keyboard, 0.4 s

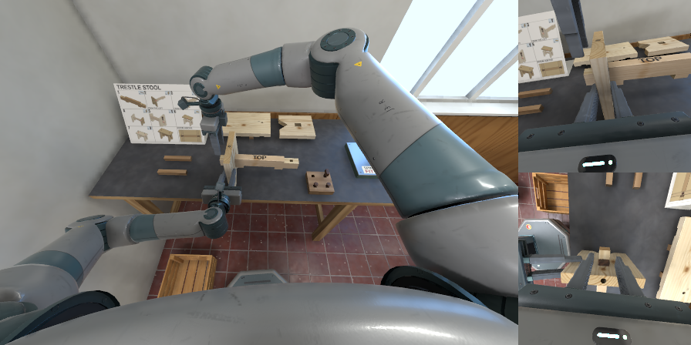R -160 508 493, -4 100 1, 9 0 100, 46. L -121 578 418, 3 34 94, 100 0 -3, 26. Base. Head -4 54. Camera 702, 0 81 59, 100 0 0

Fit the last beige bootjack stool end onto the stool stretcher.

R> d22 r34 w13 k2 e12 j19 z17 L> x11
